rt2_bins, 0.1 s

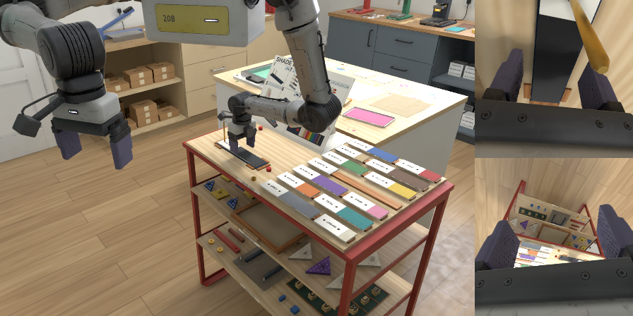R 593 56 438, 0 0 -100, 0 -100 0, 94. L -162 43 52, 0 0 -100, -85 53 0, 67. Base. Camera 1046 479 757, -81 -31 -51, -34 94 -3

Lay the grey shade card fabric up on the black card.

0 128 128 128 128 128 128 0 139 139 132 128 128 128 74 128 128 128
